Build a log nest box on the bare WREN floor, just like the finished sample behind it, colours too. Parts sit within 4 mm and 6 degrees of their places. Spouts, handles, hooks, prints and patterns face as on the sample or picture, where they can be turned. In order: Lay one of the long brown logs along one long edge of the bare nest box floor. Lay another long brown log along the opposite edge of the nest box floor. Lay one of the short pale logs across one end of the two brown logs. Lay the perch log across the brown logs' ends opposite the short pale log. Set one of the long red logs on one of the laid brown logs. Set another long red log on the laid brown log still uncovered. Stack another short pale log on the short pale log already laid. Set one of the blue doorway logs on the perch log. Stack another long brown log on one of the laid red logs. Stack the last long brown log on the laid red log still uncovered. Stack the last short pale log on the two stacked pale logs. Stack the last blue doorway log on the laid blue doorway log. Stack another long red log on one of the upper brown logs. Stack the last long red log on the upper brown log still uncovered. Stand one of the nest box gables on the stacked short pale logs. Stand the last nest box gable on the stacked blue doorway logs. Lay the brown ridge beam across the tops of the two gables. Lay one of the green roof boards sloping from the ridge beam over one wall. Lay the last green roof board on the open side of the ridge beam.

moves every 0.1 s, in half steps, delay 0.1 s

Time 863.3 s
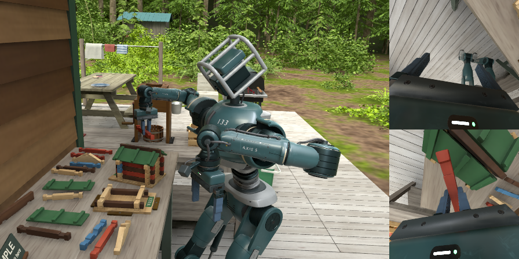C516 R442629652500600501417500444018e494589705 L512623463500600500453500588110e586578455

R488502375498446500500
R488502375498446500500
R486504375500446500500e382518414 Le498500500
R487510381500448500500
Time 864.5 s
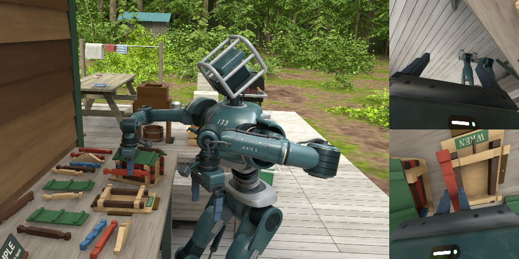C516 R436654584499600501498501400018e441607660 L512623463500600500453500588110e586578455

R499524494
R500504500
R500500502
hold
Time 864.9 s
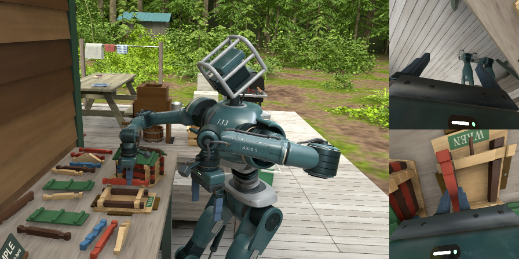C516 R435662582499600500498500400018e440610658 L512623463500600500453500588110e586578455

hold
R498508500
R496518499498500502500
R496518499
R498514500500500500500
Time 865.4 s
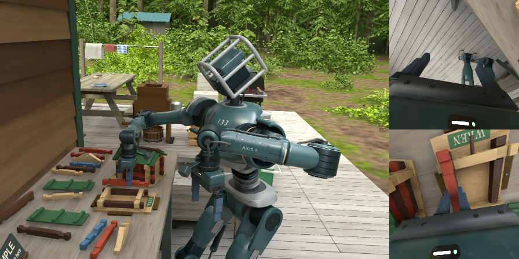C516 R435663581498600499498499400018e441611658 L512623463500600500453500588110e586578455

R500512500
R500512500
R500512500
R500512500
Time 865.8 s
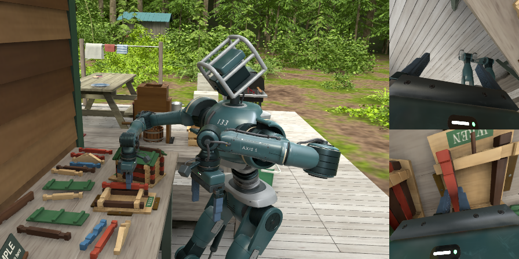C516 R435667581498600499498499400018e441612658 L512623463500600500453500588110e586578455

hold
hold
R500502500500500500517
hold
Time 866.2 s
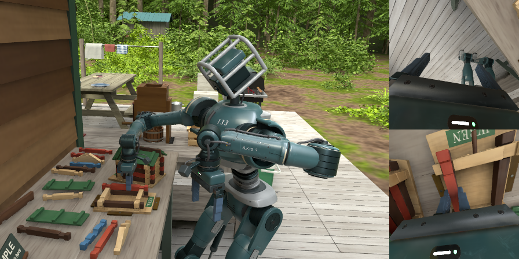C516 R435668581498600499498499400018e441612658 L512623463500600500453500588110e586578455

hold
hold
R500496500
R500476500
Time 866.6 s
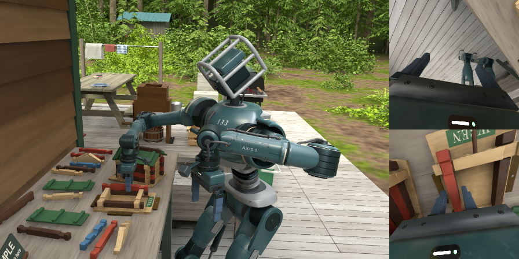C516 R435668581498600499498499400035e441612658 L512623463500600500453500588110e586578455

R500454500
R500442500e494472501
R500444500
R500466500
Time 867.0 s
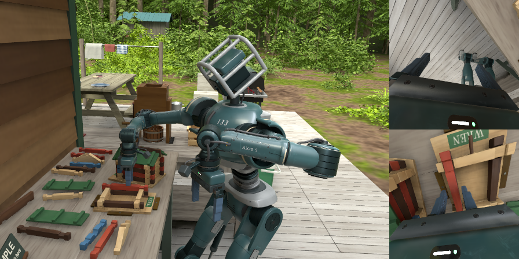C516 R435660582498600499498499400035e440609658 L512623463500600500453500588110e586578455

hold
hold
R500500498
hold
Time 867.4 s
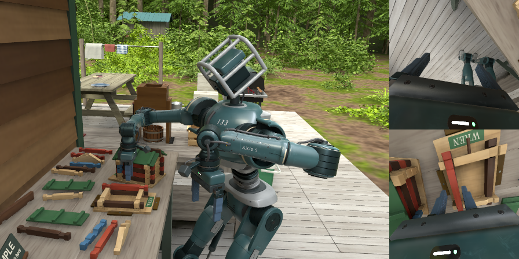C516 R435655582498600499498499400035e440607658 L512623463500600500453500588110e586578455

B499498506
B497495516
R500500502 B495490527
B494486538
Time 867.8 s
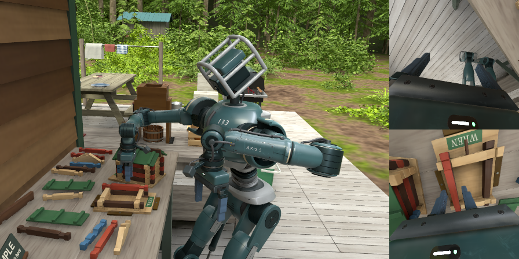C516 R435655579498600500502500400035e438607656 L516623463500600500450500586110e588578457

B493482548
B492480556
B491477563
B490475569
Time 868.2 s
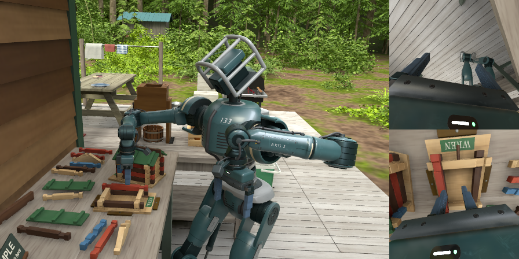C516 R436655572498600499515500401035e428607648 L531623467500600500439500579110e605578472

B490473573
B490472576
B489472576
B489473576
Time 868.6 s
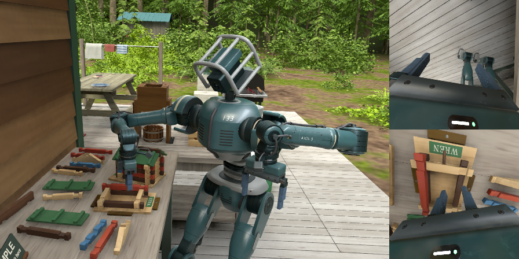C516 R440655558499600499539500408035e415607632 L559623481500600500421500561110e627578499

B490473573
B491475569
B491477562
B492480555
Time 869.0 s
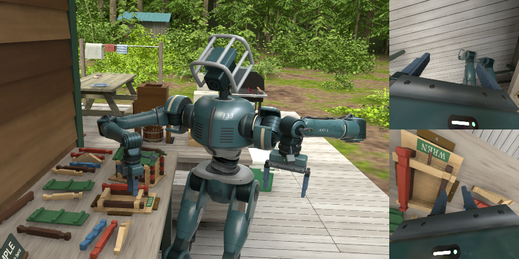C516 R446655547499600499558500419035e405607613 L579623498500600500409500542110e642578532

B493483547
B495487537
B496491526
B497495516
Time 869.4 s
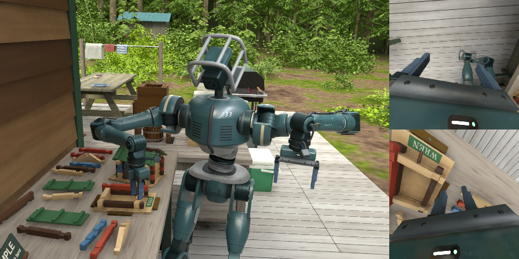C516 R451655541499600498569500427035e402607600 L590623510500600500404500530110e647578554

hold
hold
hold
hold
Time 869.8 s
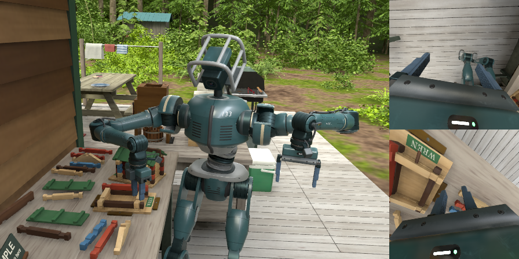C516 R452655540499600498570500429035e401607597 L591623512500600500404500528110e648578559

hold
R478494515500504500503
R452488532500508500500
R428490550500520500500
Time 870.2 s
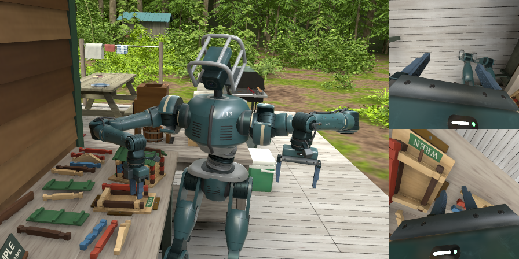C516 R449654542499600498569500427038e400606599 L591623512500600501404500528110e648578559

R413498562500534500500
R414502566500546500500
R419502563500556502500
R429502558502560502500
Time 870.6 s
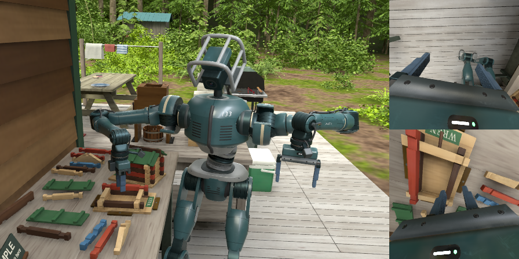C516 R430654555499600498545499411038e395602620 L591623512500600500404500528110e648578559

R435500555502560500500
R438500554500558500500
R439500556500560502500
R443502558500560502500
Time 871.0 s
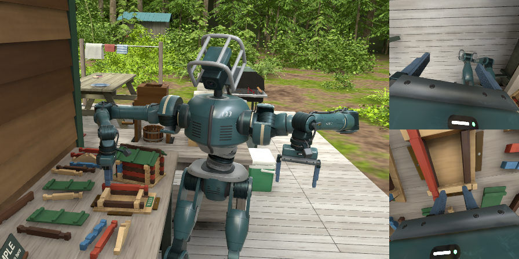C516 R416654568499600499500499400038e395597639 L591623512500600500404500528110e648578559

R443502558500558502500
R443502558500558500500
R445502560500560500500
R447500559500560500500e523484555
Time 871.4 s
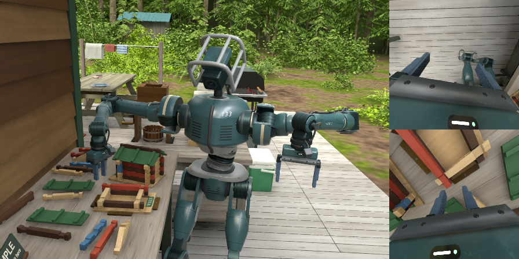C516 R403655581499600500455499411038e399591654 L591623512500600500404500528110e648578559

R449500561500558500500e527486553
R449502561500558502500
R452500563502560502500
R454500562500560500500
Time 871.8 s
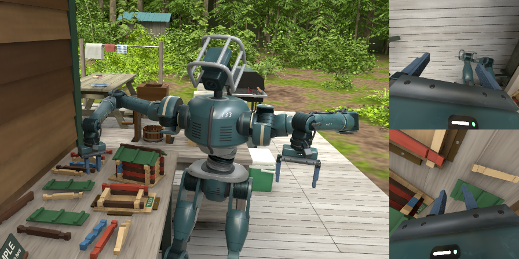C516 R392656594499600500420499440038e405586666 L591623512500600500404500528110e648579559

R454502564500558500500
R456500566500558502500e527488535
R458500566500560502500e527494535
R458502568500560500500e526490531
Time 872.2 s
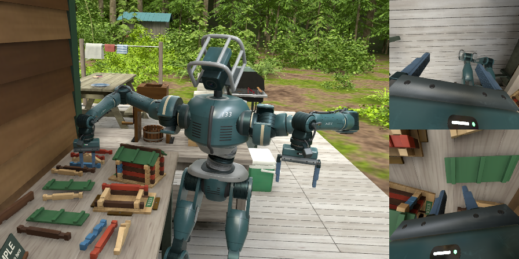C516 R382656608500600501402500482038e411582674 L591623512500600500404500528110e648578559

R458502568500560500500
R461500570500558502500
R463500569500558502500
R465500571500560500500
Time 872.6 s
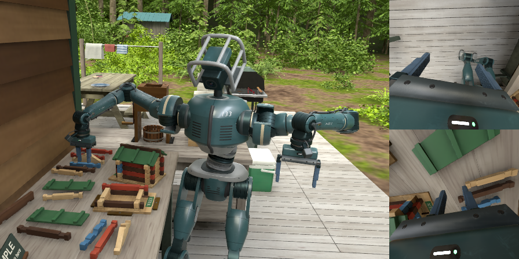C516 R373657623500600501404500528038e417580680 L591623512500600500404500528110e648578559

R465502571500560500500e518498518
R467502573500558502500e518500518
R469500573500558502500e516498514
R469500575500560502500
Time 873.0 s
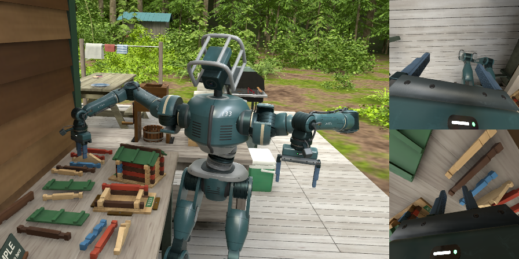C516 R365657639500600500426500568038e421579684 L591623512500600500404500528110e648578559

R471502574500560502500
R472500576500558502500
R472500578500558500500
R474502582500560500500e507508507
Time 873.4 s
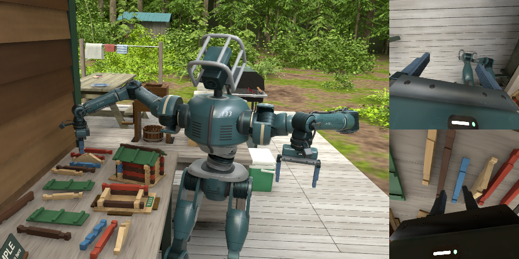C516 R358657656500600500465500594038e423578686 L591623512500600500404500528110e648578559

R475502588500558502500
R473502600500554502500
R474504608500546502500
R478516598500532502500
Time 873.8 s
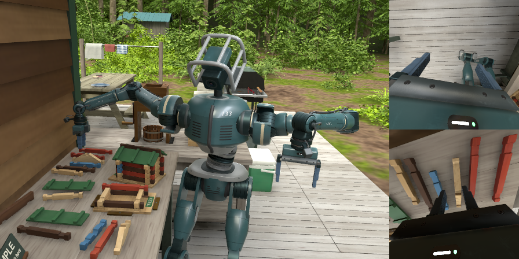C516 R352658677500600500507500600038e424580687 L591623512500600500404500528110e648578559

R484530579500518500500
R490548548
R497556523
R499536506
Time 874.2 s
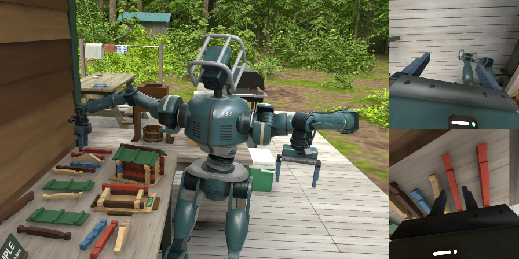C516 R349666691501600499519501598038e421586686 L591623512500600500404500528110e648578559

R500512500
hold
hold
R501510494
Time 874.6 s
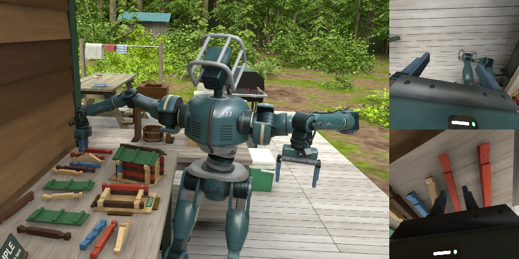C516 R349670692500600500519500598038e420589685 L591623512500600500404500528110e648578559

R502522488
R503528490
R501530496500502500500e498522500
R500530500
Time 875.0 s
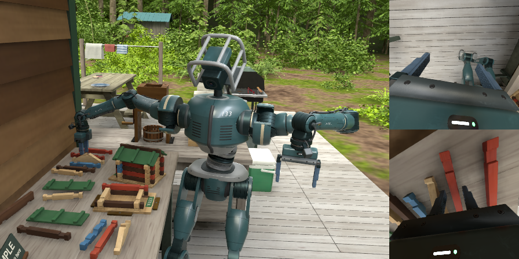C516 R349674690500600500519500598038e420590685 L591623512500600500404500528110e648578559

R500530500
R500518500
hold
hold
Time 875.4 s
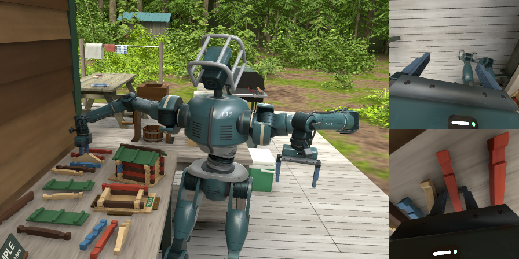C516 R349679690500600500520500598038e419594685 L591623512500600500404500528110e648578559

R500498500500500500462
R500500500
hold
hold
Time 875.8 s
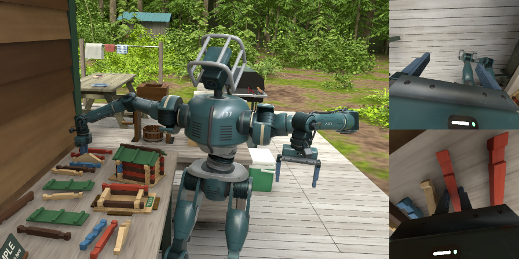C516 R349679690500600500520500598020e419594685 L591623512500600500404500528110e648578559

hold
hold
R500496500
R500472500
R500444498
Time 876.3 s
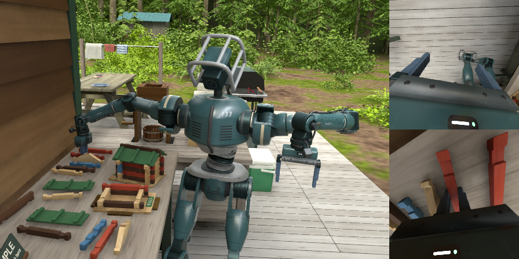C516 R349678690500600500520500598018e419594685 L591623512500600500404500528110e648578559

R500420488
R499410474
R500428450e512458502
R505454427500498500500e508470501
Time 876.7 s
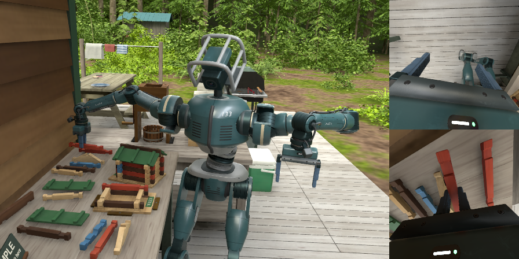C516 R349661686500600500520500598018e422584686 L591623512500600500404500528110e648578559

R508478404500496500500
R512494390500496500500
R515500381498494500500
R519500383498494500500e486490484
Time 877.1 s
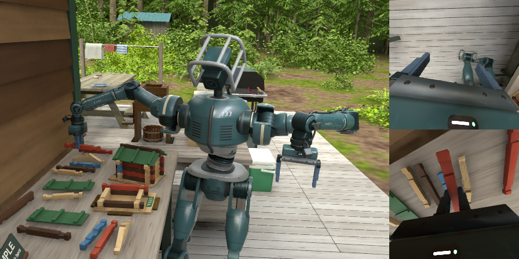C516 R352657664500600501517500598018e422578685 L591623512500600500404500528110e648578559

R525500384500494500500e484498484
R529500383500494500500e479498479
R535500384498494500500e477500477
R540500388498494500500e477506477
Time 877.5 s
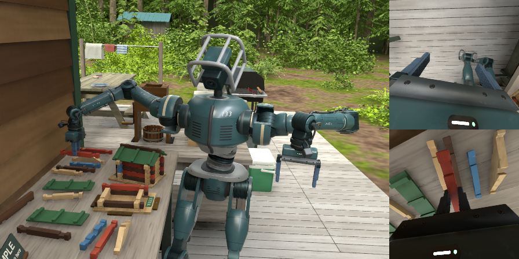C516 R358656638499600500513500599018e418576681 L591623512500600500404500528110e648578559

R544500391500494500500
R549500393500494498500
R553500394500494498500
R557500396498494500500
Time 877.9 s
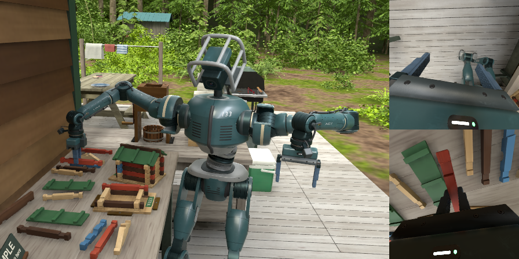C516 R367656617499600500509500600018e412577674 L591623512500600500404500528110e648578559

R564500399498492500500
R568500402500494500500e466534456
R573502406500496500500
R575502408500496500500
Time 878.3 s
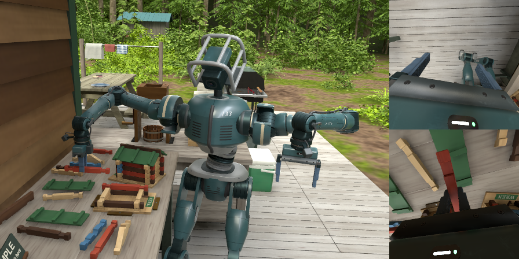C516 R383655592498600500503500600018e405582665 L591623512500600500404500528110e648578559

R579502411
R584504415500500498500
R586506418
R589508422
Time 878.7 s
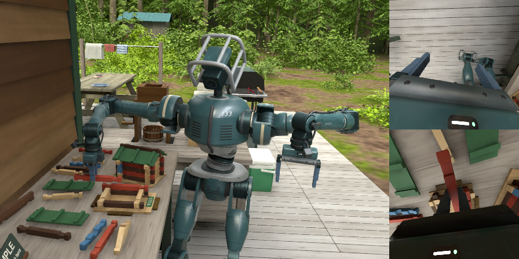C516 R401656573498600500502500600018e398591651 L591623512500600500404500528110e648578559

R589510428
R584512435
R566522451
R544530468
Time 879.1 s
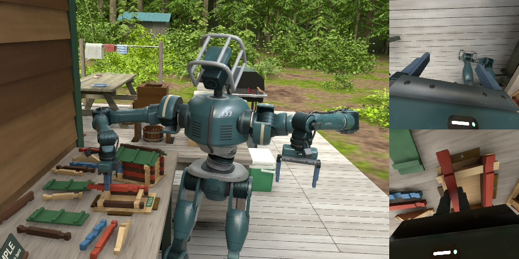C516 R420658558498600499502501600018e395602631 L591623512500600500404500528110e648578559

R522522485
hold
hold
hold
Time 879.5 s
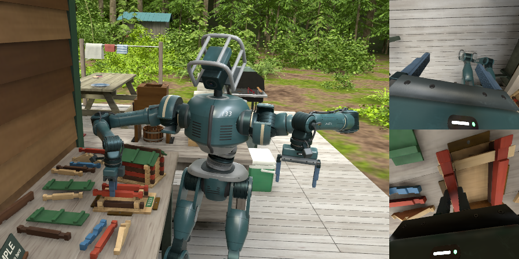C516 R425662555498600499502501600018e395606625 L591623512500600500404500528110e648578559

R502504502
R504510501
R506512501500498498500
R504512501
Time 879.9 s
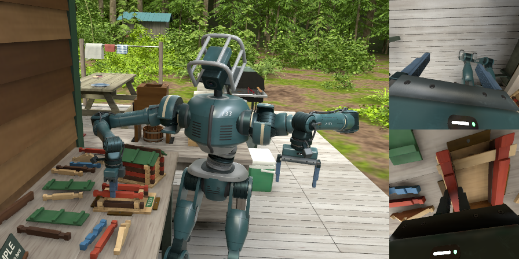C516 R425663555498600499502501600018e395606625 L591623512500600500404500528110e648578559

R502514502
R500514502
R500512500
R500510500
